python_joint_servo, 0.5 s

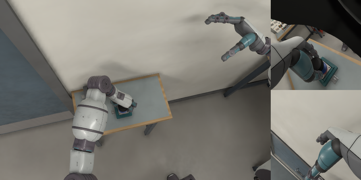R joints 30 51 10 128 -90 42 -113, 569 -240 610, 16 99 -5, 96 -15 23, 119, tips 21 -14 152, 30 130 154, 6 130 155. L joints 63 31 -56 82 94 -94 -88, 635 100 79, 1 -2 -100, 65 76 0, 46, tips 23 -25 153, 34 -91 155, 9 -91 155. Torso joints 552. Camera 341 266 1284, 27 -21 -94, -48 -88 6
right.servo_j([0.531, 0.898, 0.179, 2.228, -1.572, 0.726, -1.971])
right.gripper.move(0.119)
right.move_thumb(0.021, -0.014, 0.152)
right.move_index(0.030, 0.130, 0.154)
right.move_middle(0.006, 0.130, 0.155)
left.servo_j([1.096, 0.548, -0.985, 1.434, 1.644, -1.643, -1.543])
left.gripper.move(0.046)
left.move_thumb(0.023, -0.025, 0.153)
left.move_index(0.034, -0.091, 0.155)
left.move_middle(0.009, -0.091, 0.155)
torso.move(0.552)

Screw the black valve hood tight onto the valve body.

right.servo_j([0.530, 0.897, 0.182, 2.227, -1.569, 0.726, -1.973])
left.servo_j([1.009, 0.621, -0.910, 1.568, 1.554, -1.425, -1.142])
left.gripper.move(0.055)
left.move_thumb(0.023, -0.019, 0.153)
left.move_index(0.034, -0.097, 0.155)
left.move_middle(0.009, -0.096, 0.155)
